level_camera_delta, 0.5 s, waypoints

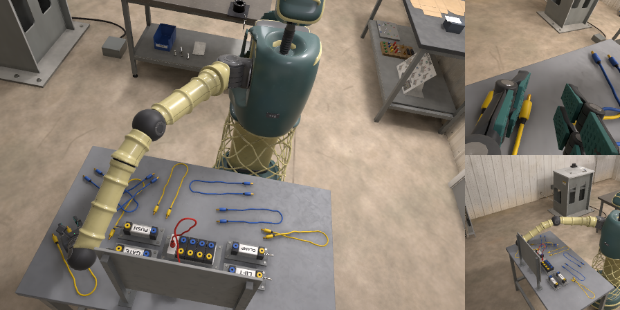R -472 1224 549, -49 55 68, 81 -1 59, 42. Base. Camera 1299, 9 79 61, 99 -11 0

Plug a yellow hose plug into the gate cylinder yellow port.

R481504500507496507500 B500500500
